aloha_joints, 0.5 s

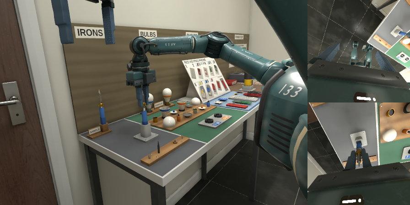R joints 121 27 -114 73 -61 90 -119, 538 -169 145, 0 0 -100, -34 -94 0, 18. L joints 150 10 -139 52 -27 108 -154, 471 156 364, 0 0 -100, 0 -100 0, 110. Torso joints 246. Base. Camera 205 471 331, 40 -88 -25, -92 -40 -6
[2.627, 0.170, -2.419, 0.908, -0.477, 1.889, -2.695, 1.00, 2.112, 0.465, -1.983, 1.271, -1.070, 1.578, -2.085, 0.16, 0.246, 0.000, 0.000, 0.000]

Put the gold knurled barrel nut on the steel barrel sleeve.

[2.627, 0.172, -2.419, 0.914, -0.477, 1.885, -2.694, 1.00, 2.110, 0.467, -2.010, 1.290, -1.064, 1.545, -2.083, 0.00, 0.247, 0.000, 0.000, 0.000]
